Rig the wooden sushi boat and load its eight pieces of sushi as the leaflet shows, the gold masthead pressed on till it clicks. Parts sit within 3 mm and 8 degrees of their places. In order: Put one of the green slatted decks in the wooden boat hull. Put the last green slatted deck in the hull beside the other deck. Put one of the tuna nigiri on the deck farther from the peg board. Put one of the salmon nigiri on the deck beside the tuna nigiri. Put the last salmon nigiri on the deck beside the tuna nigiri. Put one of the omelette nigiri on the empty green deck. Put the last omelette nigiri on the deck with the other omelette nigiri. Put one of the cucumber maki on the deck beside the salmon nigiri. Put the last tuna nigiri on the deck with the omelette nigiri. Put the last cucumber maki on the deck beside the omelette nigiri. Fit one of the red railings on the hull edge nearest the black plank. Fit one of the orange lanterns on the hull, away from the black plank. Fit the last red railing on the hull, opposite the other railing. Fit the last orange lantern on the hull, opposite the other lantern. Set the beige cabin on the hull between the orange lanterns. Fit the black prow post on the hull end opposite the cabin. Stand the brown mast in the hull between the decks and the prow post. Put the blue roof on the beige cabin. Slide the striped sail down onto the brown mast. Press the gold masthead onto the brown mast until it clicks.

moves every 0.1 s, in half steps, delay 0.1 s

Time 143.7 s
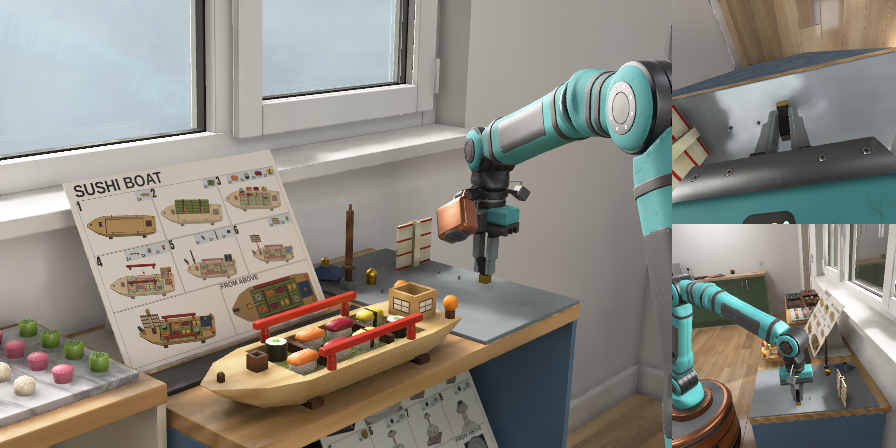C515 R576642705500600500574500433014

hold
R500496497
R500484497500500500495
R500470497
R500450497
R497436494
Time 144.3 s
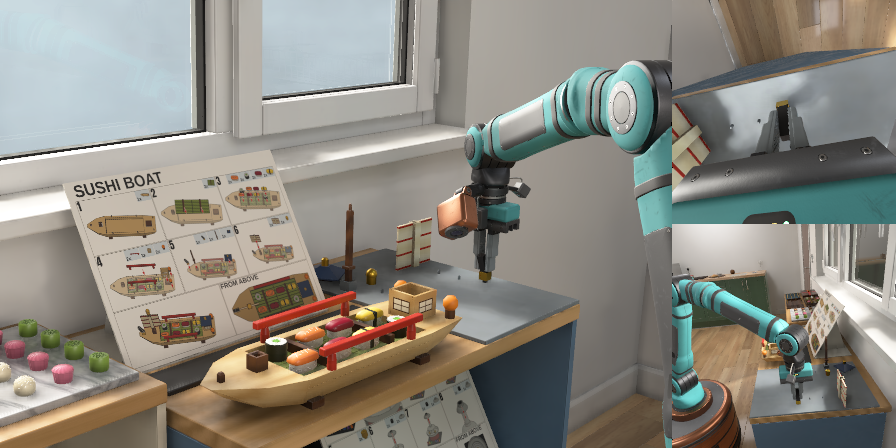C515 R576640705500600500574500433013

R482420476
R463414452
R445418425
R433428403
R426442391500502500500
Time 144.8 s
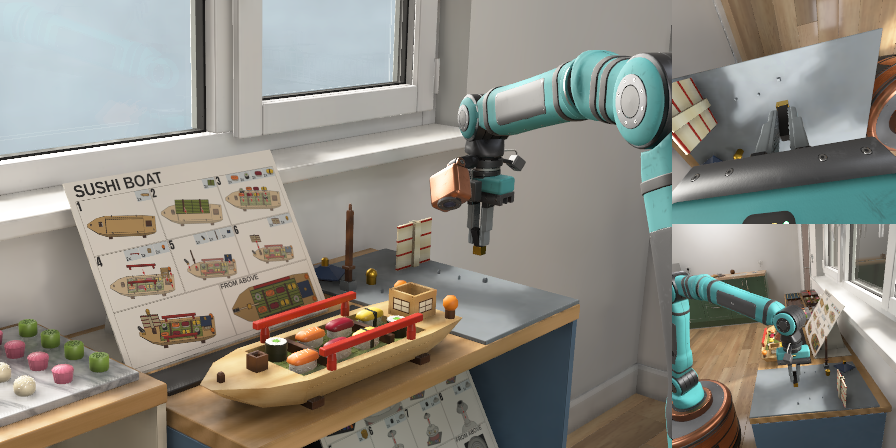C515 R570625697500600500574500433013

R420454385
R417466382
R416474381
R416478381
R413482381
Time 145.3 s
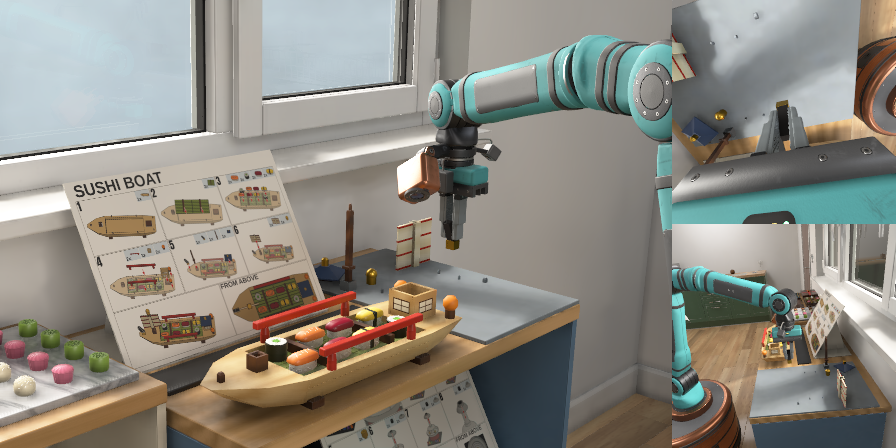C515 R554617675500600500573500432013

R413486381
R412488382
R412490382499502501500
R410490384
R410492384
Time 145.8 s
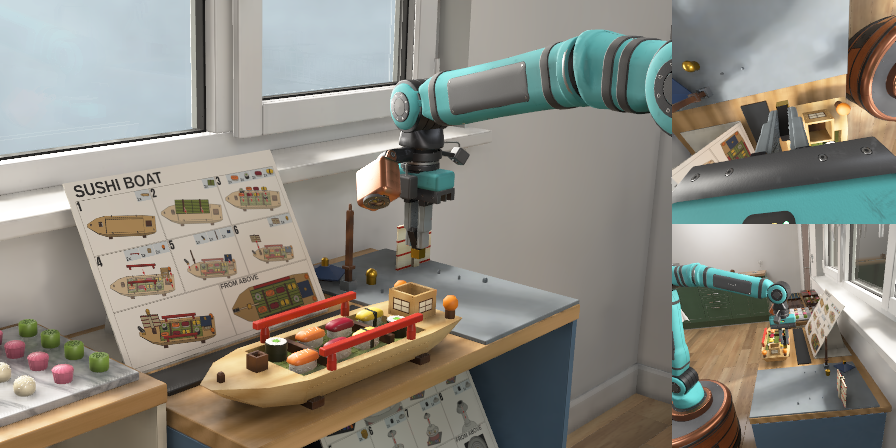C515 R537615651501600500573500432013

R409492382
R407494384
R409496385
R409498385
R409498385
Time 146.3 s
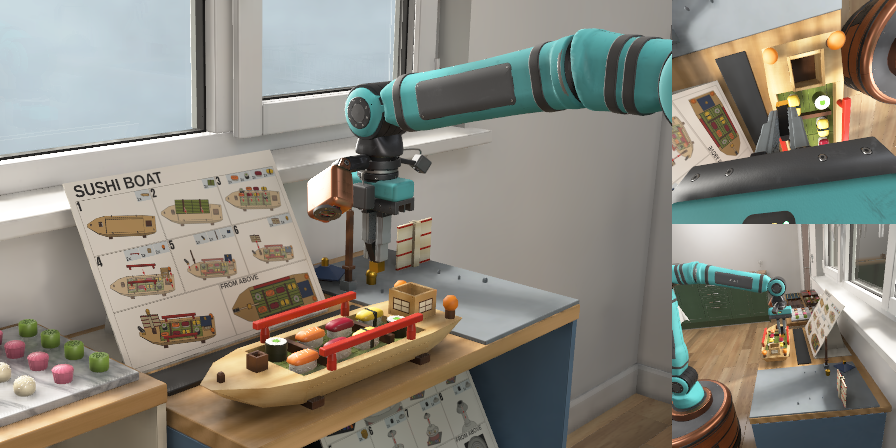C515 R519614628501600500573500431013

R409500385499502501500
R409502385
R409506385
R409508385
R410508384
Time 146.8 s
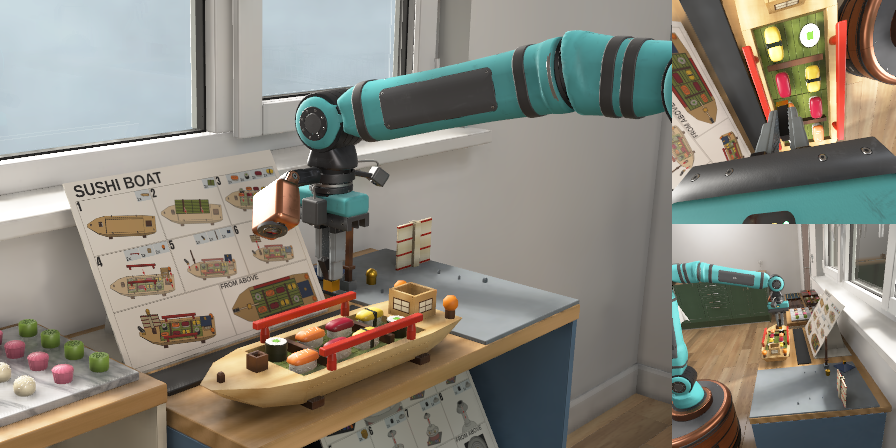C515 R501615605501600500572500431013

R410510384
R413510384
R413512384
R413512384
R413516384499502501500
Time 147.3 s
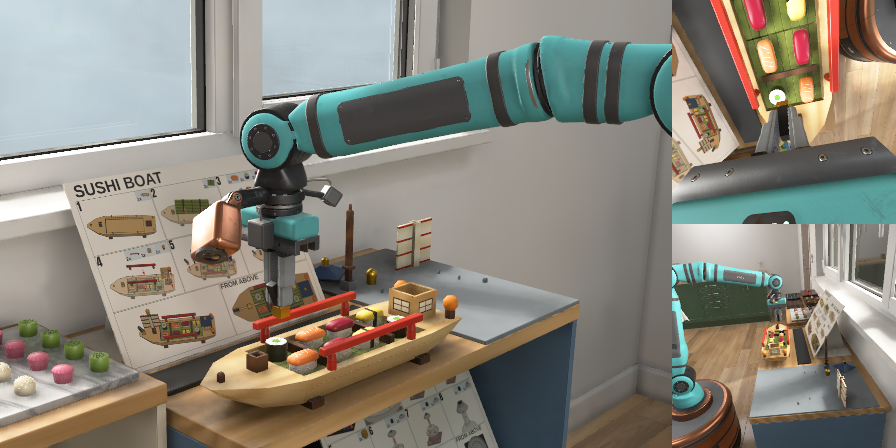C515 R483617582501600500572500431013

R416524386
R421530395
R441534418
R459532445
R479524470
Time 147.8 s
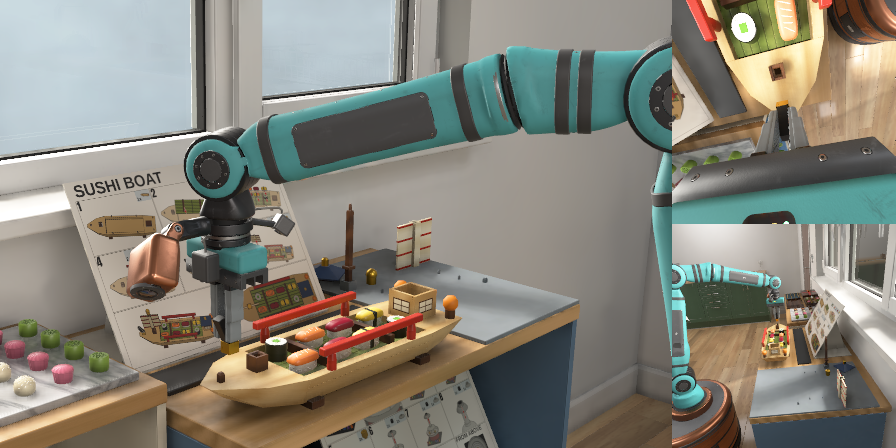C515 R468623562501600500572500430013

hold
hold
hold
hold
R503502500
R503506503
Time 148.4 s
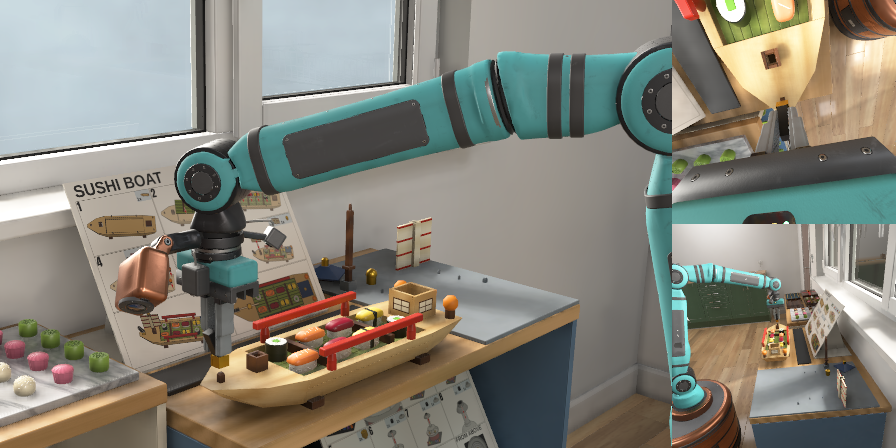C515 R466625559500600500572500430013

R503512503
R501516501
R503520500
R503520500
R503518500
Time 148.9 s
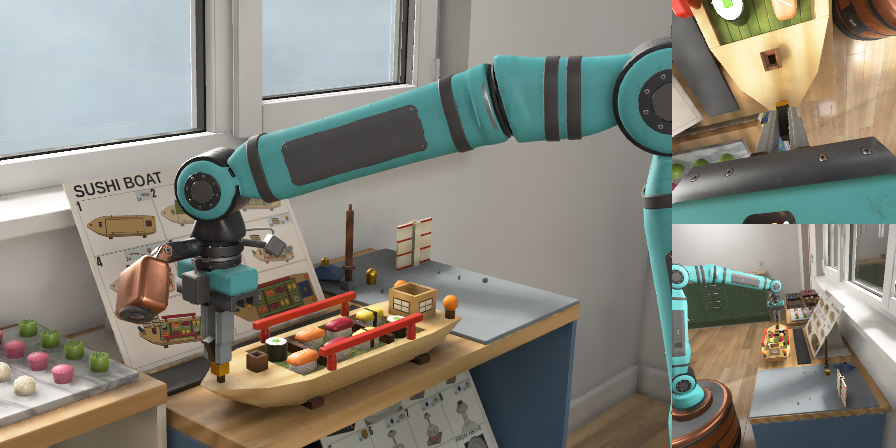C515 R466629559500600500572500430013

R503514500
hold
hold
hold
hold
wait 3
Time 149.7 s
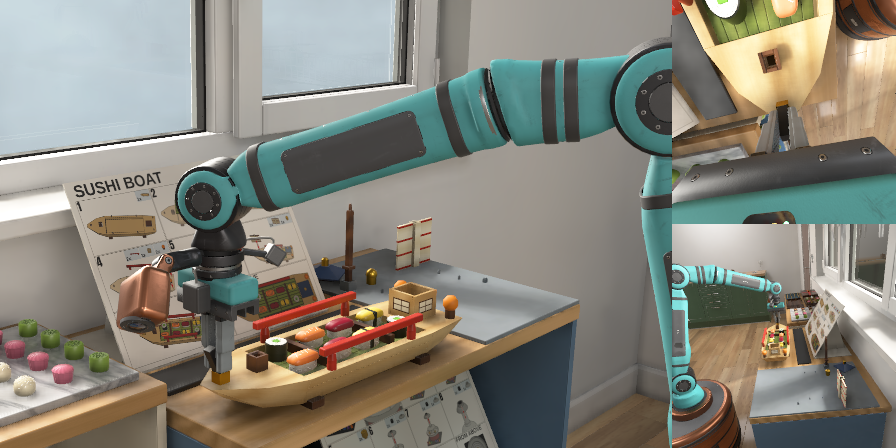C515 R466631559500600500572500430013

hold
R503498500500502500521
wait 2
R503496500
R503488500
R503472500
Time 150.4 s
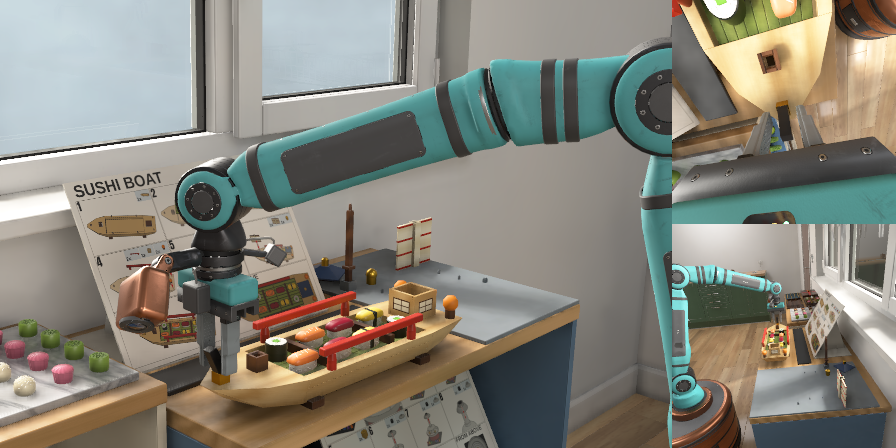C515 R467631559500600500571499430034

R506452503
R508434509
R520430528
R536438560
R553450591
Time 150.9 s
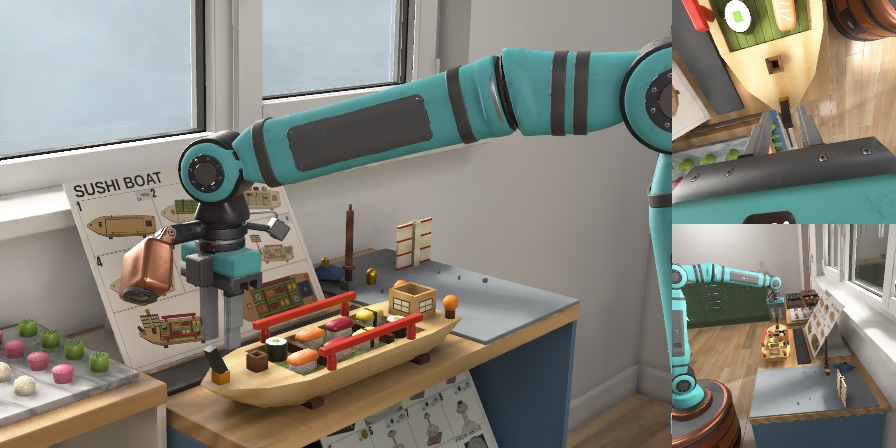C515 R468622562500600500571499430034

R566462609
R570472619
R573476622501498501500
R573476625
R571476626
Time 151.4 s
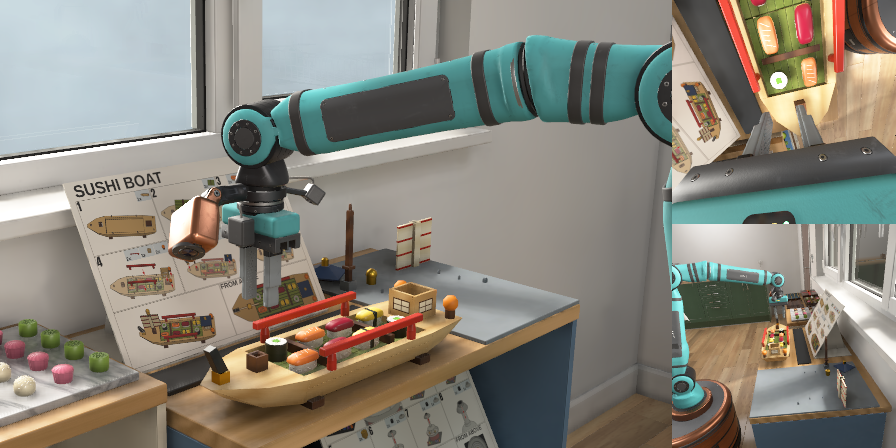C515 R480615584500600499571500430034

R570476628
R566478629501500499500
R562476630
R557476632
R554478635
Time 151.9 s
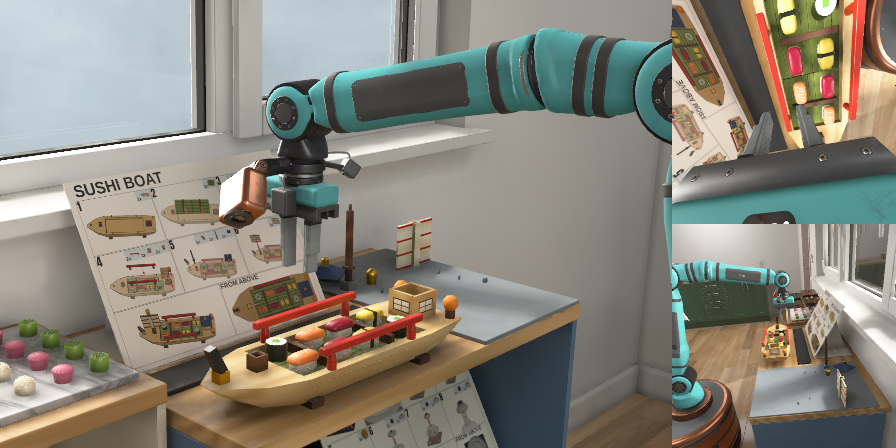C515 R493611610499600499572500430034

R550478636
R547480636501498499500
R543478637
R540478637
R536478639
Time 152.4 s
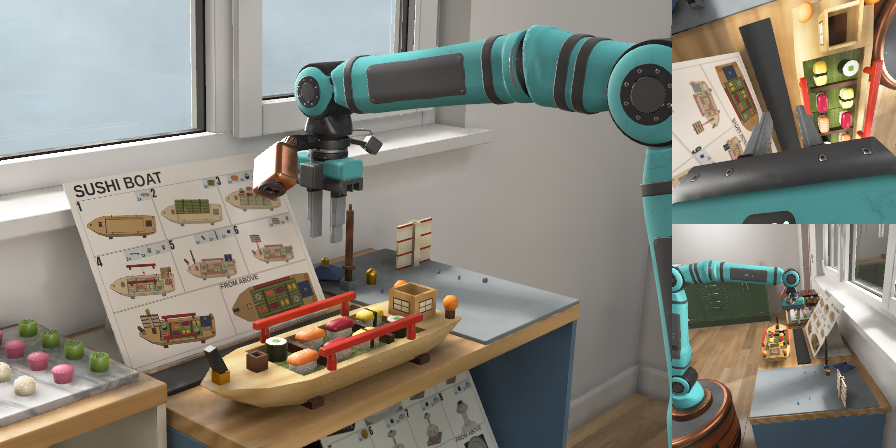C515 R502607637500600499572500431034

R533480639
R532478640
R529480640
R529480640
R528482639
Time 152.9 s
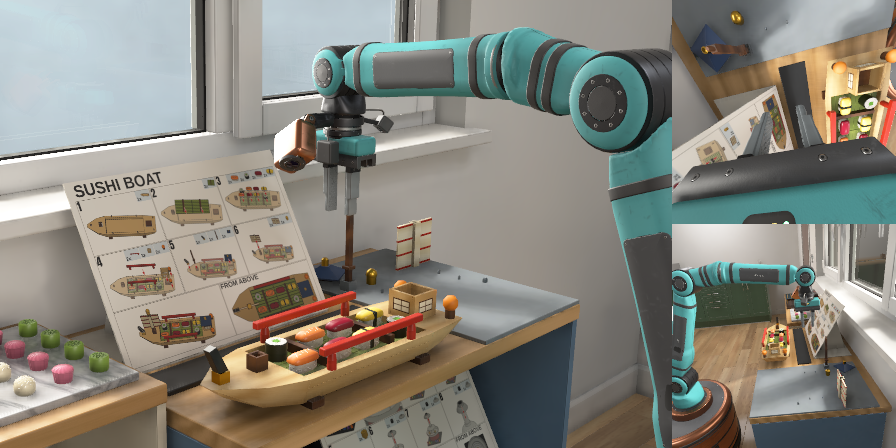C515 R507603665500600499572499431034

R528484636
R523494618
R518506586
R511512554
hold
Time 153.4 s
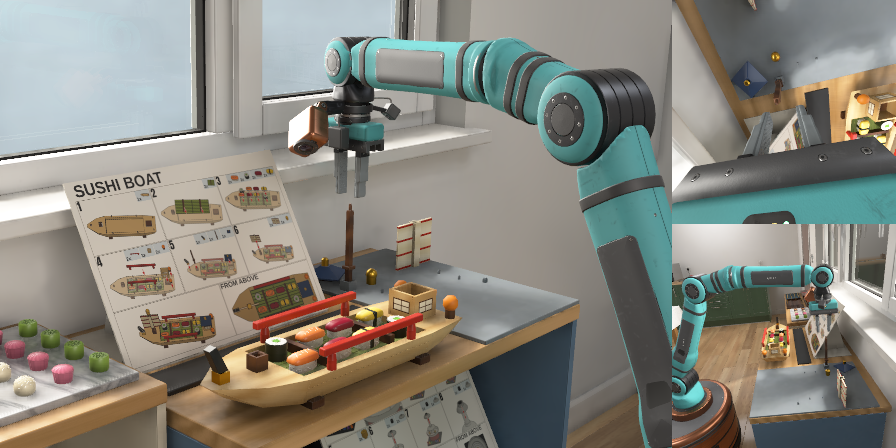C515 R512602689500600499572499431034

hold
R501500501
hold
hold
hold
hold
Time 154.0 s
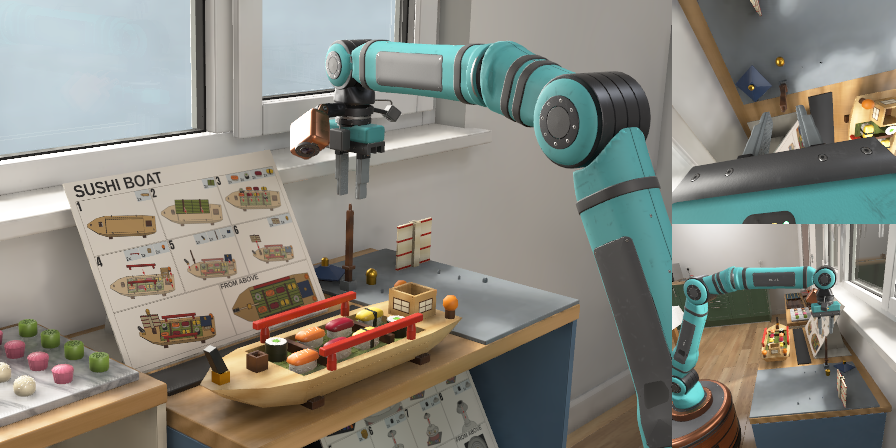C515 R512603691500600500572500431034

hold
R499498496
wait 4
R500506497500498500500
R499516499
R499530499
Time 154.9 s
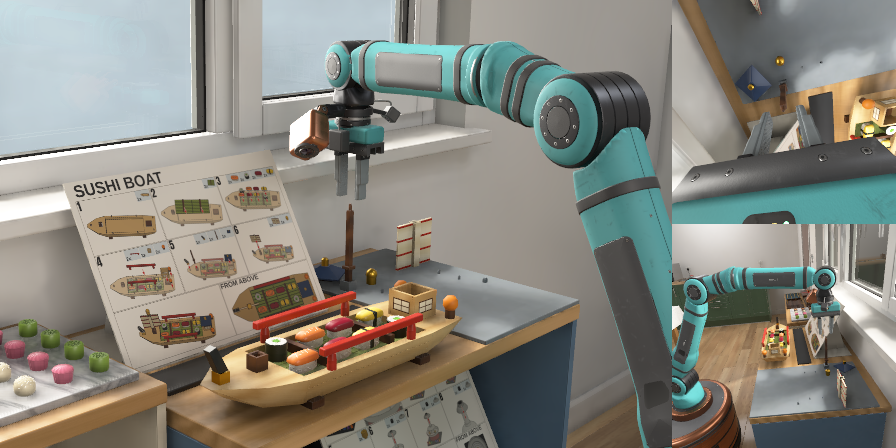C515 R512604691500600500573500431034

R499542499
R500556497
R500566497
R501564499
R501556499
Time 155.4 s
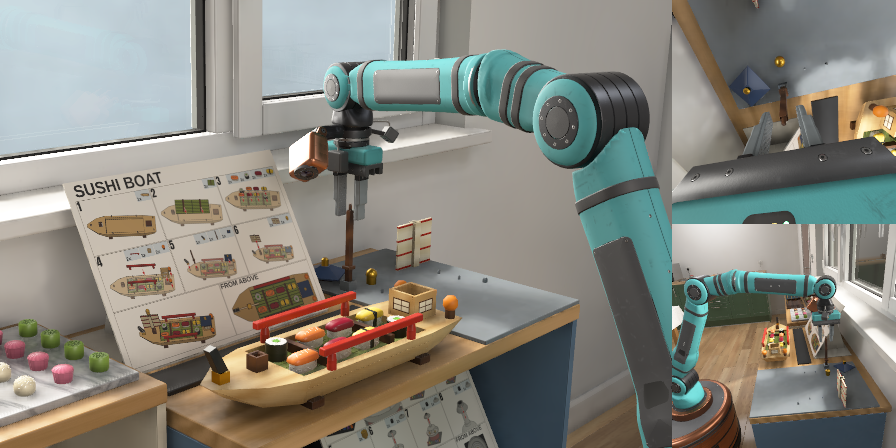C515 R512614691500600500573500431034

R501540499
R500530497
hold
hold
R501500499
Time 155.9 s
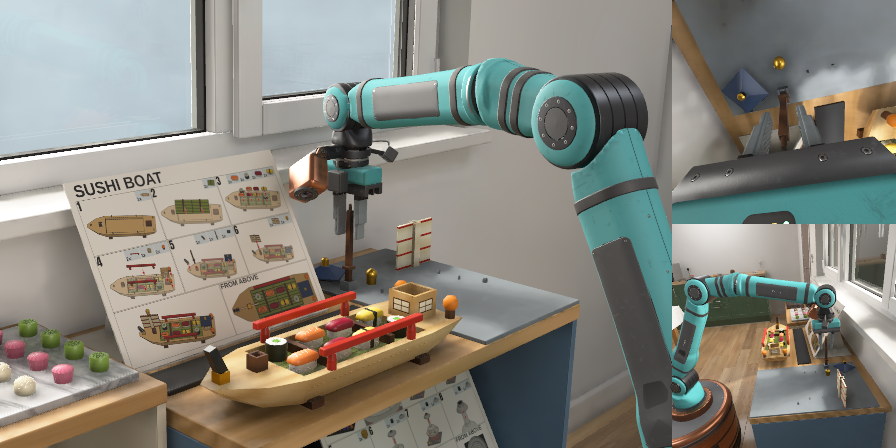C515 R512622691500600500573500431034

hold
R501498499
hold
R500498497501500501492
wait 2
R501496499500500500492
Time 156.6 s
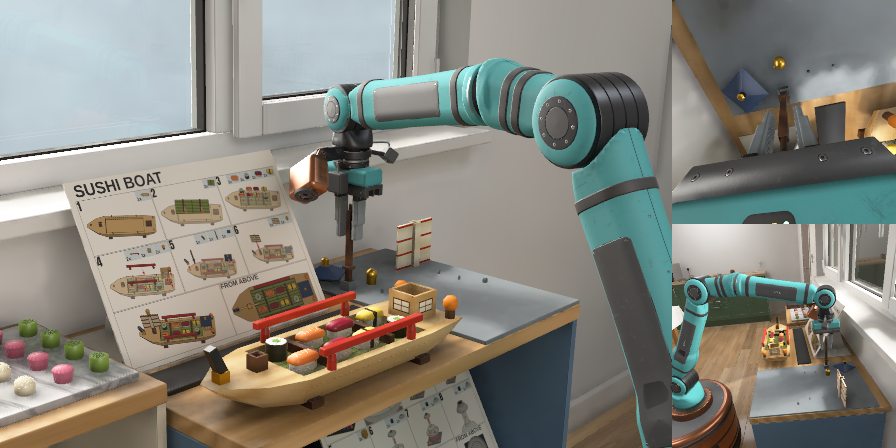C515 R512622691500600500573500431026

hold
R501496499500500500492
hold
R500498497500500500496
hold
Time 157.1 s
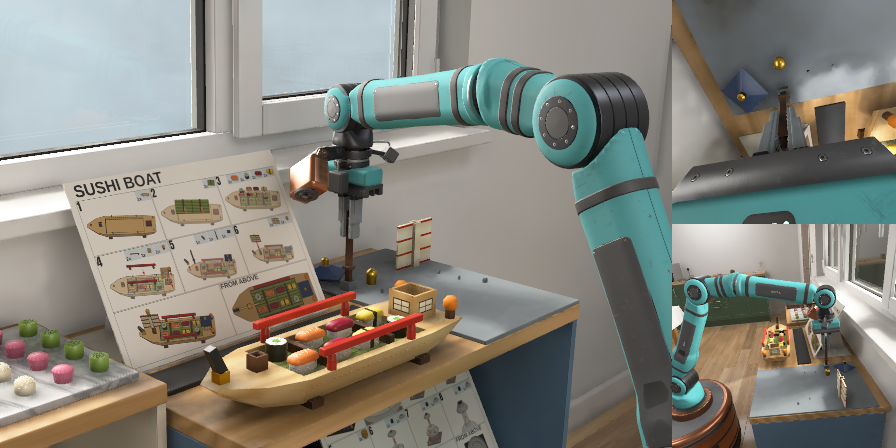C515 R512622691500600500573500431010

R500498497500500500496
R501496499
R501484499
R501468499
R500446497
R499430493
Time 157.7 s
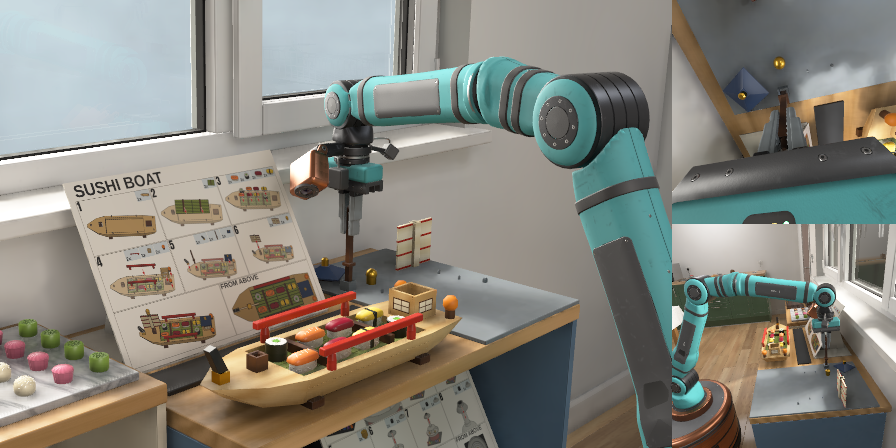C515 R512620691500600500573500431009

R493416473
R485410448
R476418414
R468434385
R464456370
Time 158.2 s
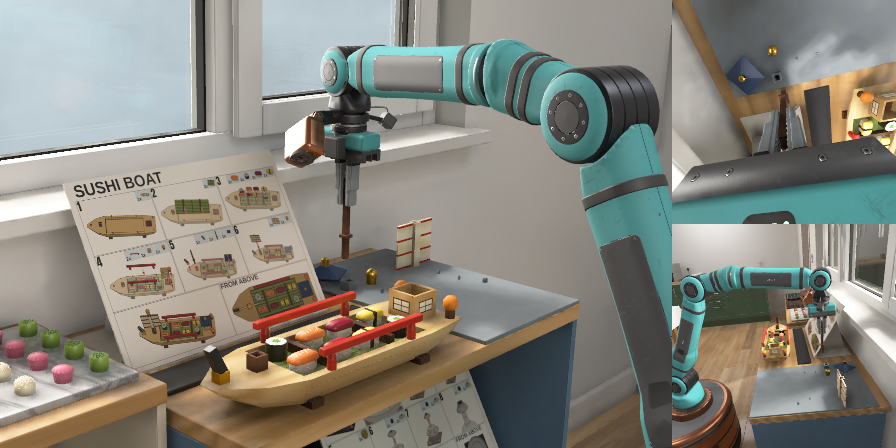C515 R509604682500600500573500431009

R461468361
R461478358
R460484357
R460486354500502500500
R460488354
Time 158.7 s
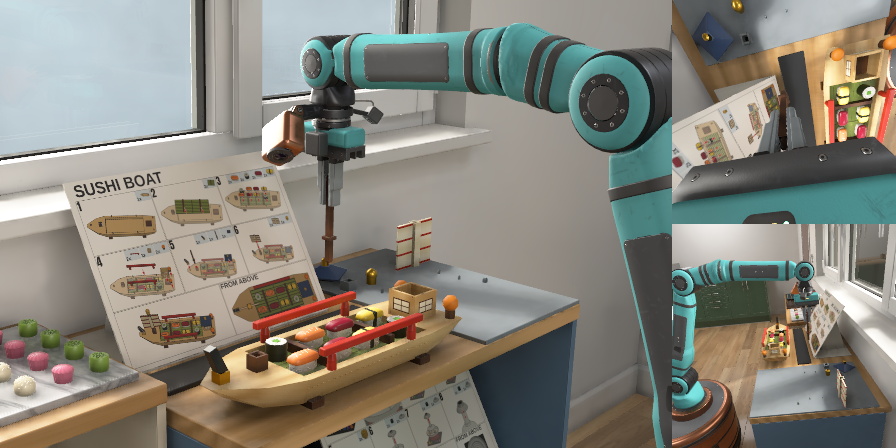C515 R502599655500600500573500431009

R461488356
R461488356
R461486358
R463486357
R463486357
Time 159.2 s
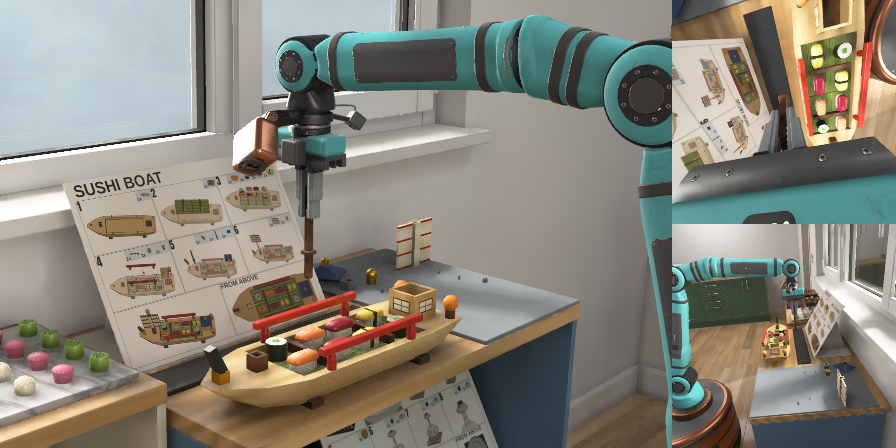C515 R494597626500600501572500431009

R461486356499502501500
R460488357
R460490357
R461494358
R461500358
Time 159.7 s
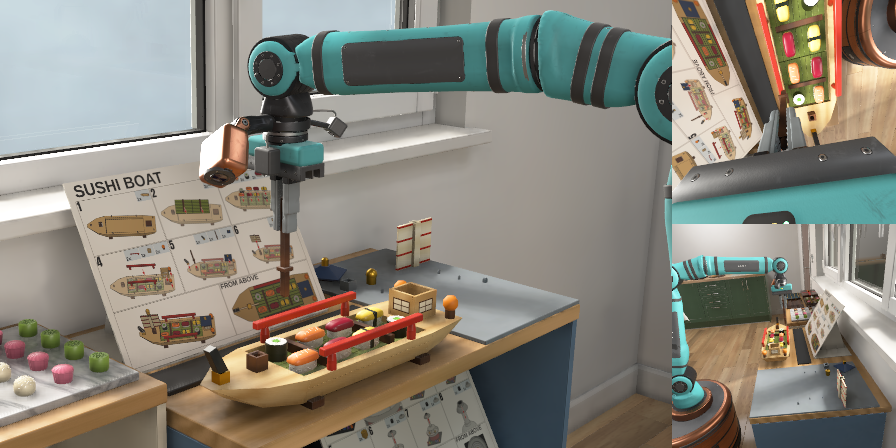C515 R485595598500600501572500430009

R464516364
R467532375
R476542408
R488542442
R494530472
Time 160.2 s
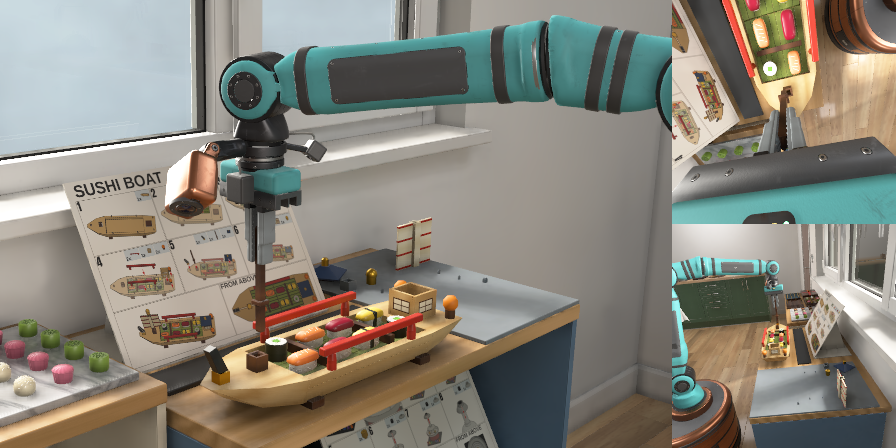C515 R479600573500600501572500430009

R500516489
hold
hold
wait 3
R504498501
hold
